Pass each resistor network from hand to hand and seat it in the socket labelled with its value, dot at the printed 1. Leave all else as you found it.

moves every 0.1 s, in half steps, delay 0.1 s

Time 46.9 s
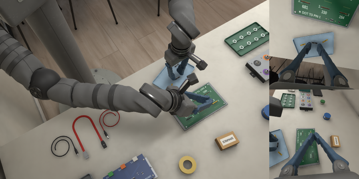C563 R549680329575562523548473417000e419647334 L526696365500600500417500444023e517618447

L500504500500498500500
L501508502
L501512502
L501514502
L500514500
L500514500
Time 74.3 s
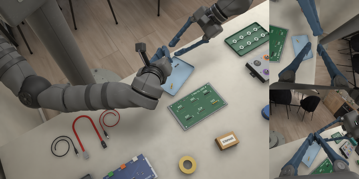C563 R513662371525546585584447504001e415644325 L523669376433573484451474583023e521612455

R513514465497528520500 L510516506532466487500
R514518463497528520500 L508518507532466487500
R514520460497528520500 L507518505532464487500e502506517
R515522457499528519500 L508520507531462485500
R517524456498530517500 L506520506529462486500
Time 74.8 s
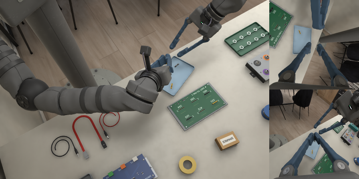C563 R516665363535552578591460487001e412646324 L525672377445582487429462559023e522611459

R519526455500530516500 L506522506526462485500
R521528454500530516500 L503524505527462487500
R521530454501530518500 L503524505526460485500
R522532453502530517500 L503524505526460485500
R522534453502530515500 L503526505524458485500
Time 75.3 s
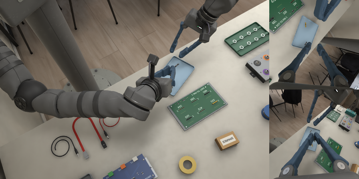C563 R519670355543556571590469470001e410647324 L526676378455589490415461534023e522612461

R522534453502530515500 L501526506524458485500
R521536454502530515500 L500526504521458484500
R521536454503532514500e501512511 L500526504521458484500
R521536456503532514500 L500526504518458483500
R522536458502532512500 L502528504518456483500
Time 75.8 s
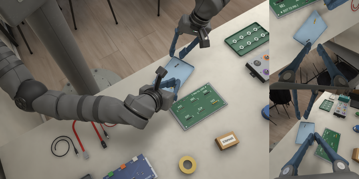C563 R524678345551560562584481450001e410648325 L526682379469595493405469499023e522614464

R521536459502532512500 L500528504516456484500
R520536462504532511500 L500528504516456484500
R518536463506532511500 L500528504515456482500
R517536465506532511500 L500528504513456482500
R517534468506532511500 L501528502513456482500
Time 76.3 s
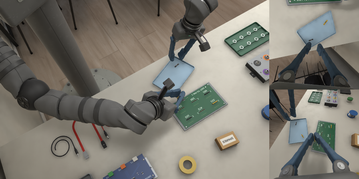C563 R527685337558562552573489432001e410651327 L526687380482598496407482468023e522616464

R515534473506532511500 L501528502511456483500
R512534477506532511500 L501528502510456481500
R512530480507530508500 L501526502508458482500
R509526484506528506500 L501522502506462483500
R505520488505524504500 L500518500504468486500
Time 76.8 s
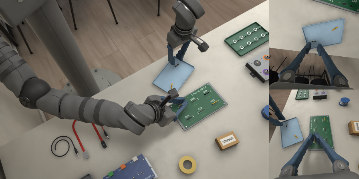C563 R530691333564564543558497418001e409654329 L526693380495600499419495442023e521618464

R502518492505518504500 L500514500503476489500
R502512495502512504500 L500512500502484495500
R501512497 L500512500
R502510499
L500506500
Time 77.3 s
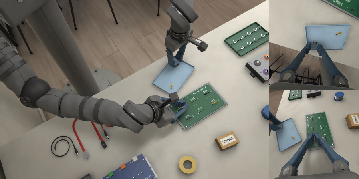C563 R530694332566565538551499414001e408656331 L526695380500600500426499433023e520620463

R500504500
hold
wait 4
R500502500502500499500
R500504500
R500506500
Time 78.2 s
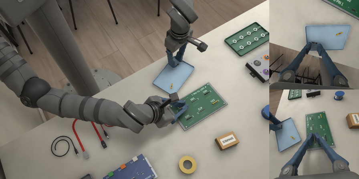C563 R530694332566565538551499414001e408656331 L526696380500600500426499433023e520620463

hold
hold
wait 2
R500500500500500500510
R500500500500500500506
hold
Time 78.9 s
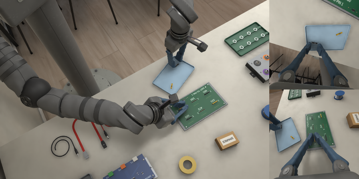C563 R530695332566565539551500414001e408656331 L526696380500600500426499433023e520620463

hold
hold
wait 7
R500494500e502502504
R498488501e499502503
R497486506
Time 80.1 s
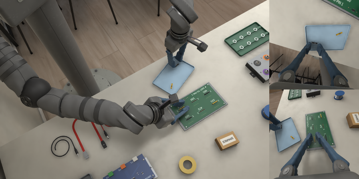C563 R530695331566565538551500414012e408656331 L526696380500600500426499433023e520620463

R495490512
R495496512
hold
hold
R498500501500500500488
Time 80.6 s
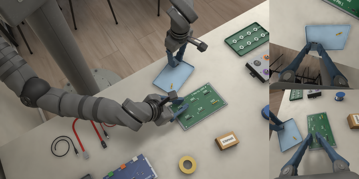C563 R530693333566565538551500414012e407657332 L526696380500600500426499433023e520620463

hold
hold
R500500500
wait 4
R500502500
R500506500
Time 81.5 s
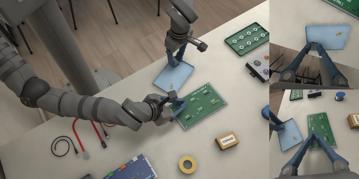C563 R530693333566565538551500414000e407658332 L526696380500600500426499433023e520620463

R500508500
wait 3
R501506502
R501510502
R501514502
R501518502
R502520504
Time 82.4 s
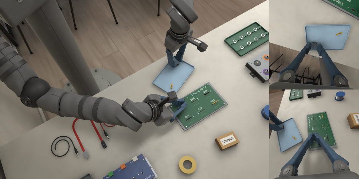C563 R530694333566564538551499414000e407658332 L526695380500600500426499433023e520620463

R502524504
hold
R502522504
R501512502
R500504500
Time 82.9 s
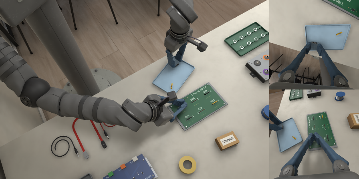C563 R530694333567564538550499414000e407658332 L526695380500600500426499433023e520620463

R500502500
hold
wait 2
R500496500
R500488500
R500480500 L500504500502502499500
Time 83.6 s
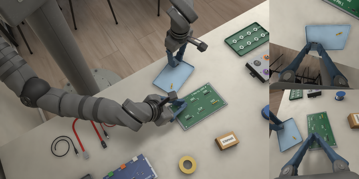C563 R530694333566565538551500414000e407658332 L526696380500600500426499433023e520620463

R499474498 L500508500
R499474498 L500512500502504499500
R499476498 L500514500
R500478500 L500514500
R500482500 L500512500
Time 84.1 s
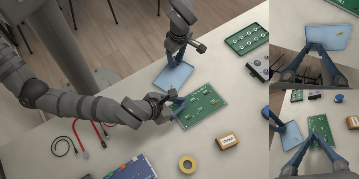C563 R530689333566565538550500414000e406656330 L526698380500600501425500434023e520621462

R501488502 L500510500
R500492500
hold
hold
hold
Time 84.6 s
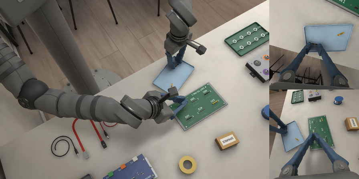C563 R530687333566565538551500414000e407656329 L526698380500600500425500434023e520621462

L501504502500500500490
hold
hold
hold
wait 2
L500504500500498500490
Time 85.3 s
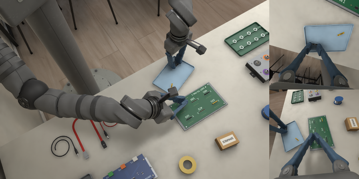C563 R530687333566565538551500414000e406656329 L526699380500600500425500434019e520621463

hold
hold
L500504500500500500500
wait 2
L500498500
R500500500500500500512 L500492500
R501494502500498500500 L500484500500504500500
R499488503499494498500 L498478501499506503500
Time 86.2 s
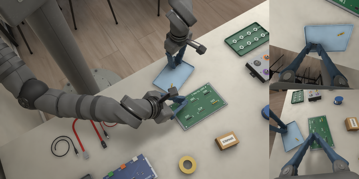C563 R530687333566565538551500414000e406656329 L526698380500600500425500434019e520621463

R498484505496488497500 L498478501498516505500
R495482507495482496500 L497478499497524511500
R492478511492476493500e507486492 L496476497494534515500
R488474516492472493500 L495474496492540518500
R487472521491468491500 L494470494490546519500
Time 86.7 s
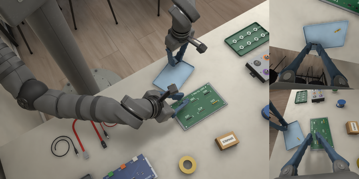C563 R529684334563564543559496419012e408653328 L526694380495600499417495445019e521618464

R482470526492466490500 L494470494488548520500
R481468529491466489500 L493468492487548518500
R478466530493466488500 L493470495486546517500
R478466535493464488500 L492468493485546518500
R477466538493464488500 L492468493485546518500
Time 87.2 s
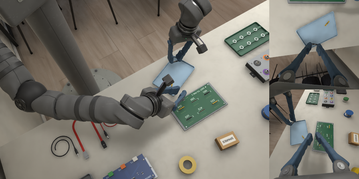C563 R526678339558563552573487433012e408651325 L525688379482598495406482472019e522616464

R477466540493464488500 L491468491482546517500
R475466541495466487500 L491470491480546518500
R473466542495466487500 L491470491479546516500
R472466545496466484500 L491470491477546517500
R472468545496466484500 L490470490476546515500
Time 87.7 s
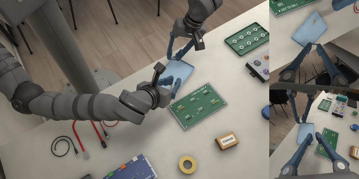C563 R521672347550561562585478452012e408648322 L523682378469595491405469505019e522614464

R473468547498466483500e502498499 L490470490476544515500
R475470546498468483500 L490470490475544516500
R475472546498468483500 L492472490474544515500
R477474545498468483500 L491474491472544515500
R477476545499466482500 L491476491471542514500
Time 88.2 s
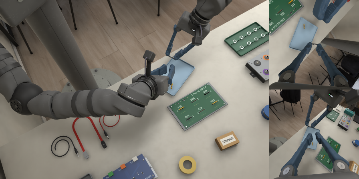C563 R516665357542557571590465475012e408647321 L521676376455588488417463542019e522612462

R480476543499468482500 L491476491469540515500
R480478543501468481500 L491478491468540513500
R484482541500468479500 L492480493468540513500
R486486540500468479500 L493482492466538512500
R488490536502468478500 L492482493466538512500
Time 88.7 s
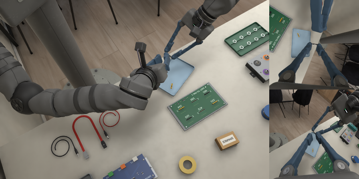C563 R512661365532553579588453495012e410645322 L519672374443581484436468570019e522612460

R491492533502470478500 L494484494464536513500
R493496529502470478500 L494484494463536511500
R498500526503472480500 L494486494463536511500
R501502522503474480500 L495490496466532509500
R502504517504478482500 L496492497471526509500
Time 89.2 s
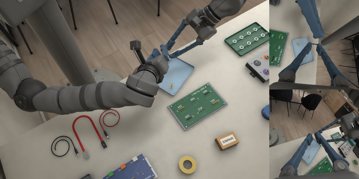C563 R510660371524548584581442510012e413643323 L518669373433572482456482588019e521613458

R502506512504482486500 L497496499476520506500
R504506507501488490500 L497496499482514505500
R506506506502492495500
R505506504 L500500500494504501500
R504506503
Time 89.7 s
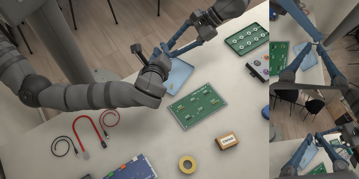C563 R511661373518545588574435518012e417641325 L517668373427566480469494595019e521614456

hold
hold
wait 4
R504504500497496499500
R506508499495494498500
R510512501
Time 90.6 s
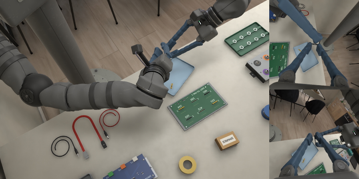C563 R512662374517545588573434519012e418640326 L517668373427566480470496595019e521614456

R511514503
R511512503
R511510503
R508508502
R505506502
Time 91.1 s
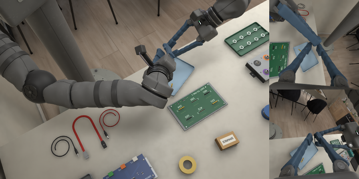C563 R514664374516546587572434522012e421638327 L518668373427566480470496595019e521614456

hold
hold
hold
R500502500500500500488
hold
hold
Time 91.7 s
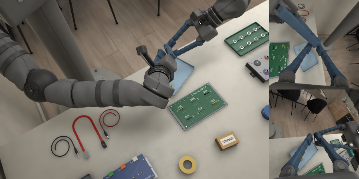C563 R514665374516546587572434522012e421638328 L518668373427566480470496595019e521614456

hold
hold
R500500500
hold
hold
L500498500500500500511
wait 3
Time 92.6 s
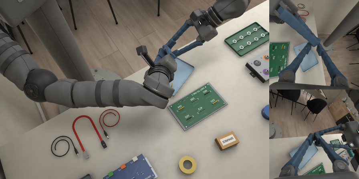C563 R514665374516546587572434522001e421638328 L517668373427566480470496595028e521614456

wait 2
R498498501 L505502502
R495494498 L514502504
R494490497 L519502505502500499494
R492488493499502503500 L519502505504498500500
R493490492500506504500 L515502503511492499500
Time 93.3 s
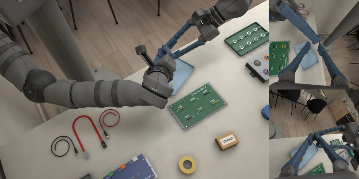C563 R513664374516547587572435522001e420638327 L520668373427566480469495595026e520614455

R497492490499510507500e486512496 L512504500517486498500
R500496488499514510500 L509504500525480495500
R504498486498518513500 L509506500531474494500
R507500484497522515500 L508508498536468494500
R510502481497524515500 L509510495537464493500
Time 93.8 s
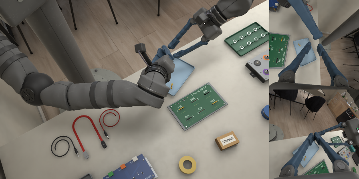C563 R513663372520548585578439517001e418640326 L522668373431570481459483589024e521613454

R512504477497524515500 L508510493537464493500
R515506473497524515500 L507510492536462494500
R519508471498524517500 L504512491535462492500e499502498
R522510470498524517500 L503512489535462492500
R524514469500526516500 L502514487535460492500
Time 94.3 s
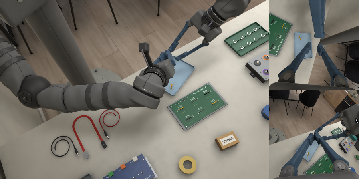C563 R516664367528553580586450503001e416641324 L523671372440578484435464567024e521612454

R526514468499526514500 L501514486533460493500
R526516465499526514500 L501514486532458492500
R530518463499526514500 L498516485532458492500
R532518462501526513500 L500516484531458490500
R532522462501526513500 L498518483529458491500
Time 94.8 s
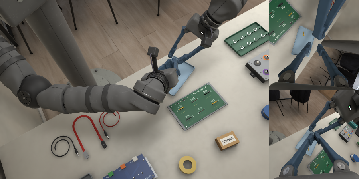C563 R521667361535556575590458489001e416641324 L523673369448584486419457540024e521612453

R533522461501526513500 L498518483528458489500
R532524459501526513500 L498518483526456490500
R535524460501528513500 L497518481526456490500
R535526460502528512500 L497520481526454490500
R535526460501528511500e516496516 L494520481525454491500
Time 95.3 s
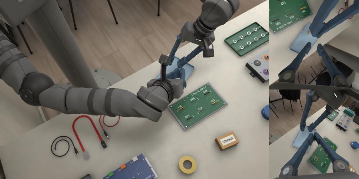C563 R527671353542559569590467473001e418639325 L523677366457590488410458507024e520612451

R537528459501526511500 L495522482524454489500
R535528460501526511500 L495522482521454488500
R535528460502528512500 L495522482521454488500
R535528460504528511500 L495522482521454488500
R535528460503528510500 L494522481521452488500
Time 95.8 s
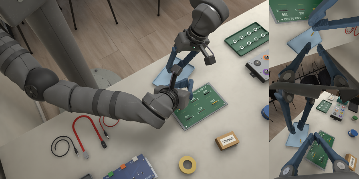C563 R534677345549561562586475457001e422638328 L522681362467594491410466472024e519613448

R534530463503528510500 L495522482518452488500
R533530464503528510500 L496522484518452488500
R531530465505528509500 L494522485516452487500e490516482
R530530467505528509500 L494522485516452487500
R528530468505528509500 L494522485515450485500
